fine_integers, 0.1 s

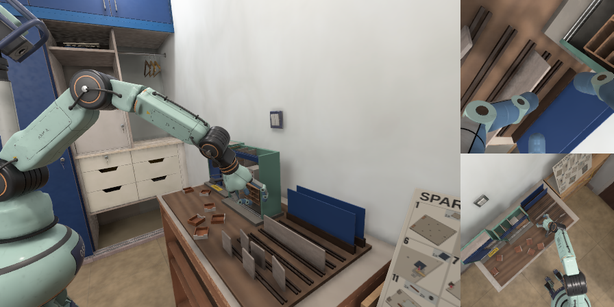R 637 -299 165, 49 7 -87, 86 13 50, 51, tips 0 -7 146, 41 23 147, -41 23 147. Base. Camera 258 -852 476, 48 85 -21, 86 -51 -8
63659,-29865,16547,17912,20830,5496,5142,0,-748,14614,4095,2301,14689,-4061,2302,14669,0,0,0

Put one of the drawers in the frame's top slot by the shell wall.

63740,-26366,15853,17422,21454,5473,5158,0,-705,14613,4101,2314,14681,-4108,2322,14630,1,3,1
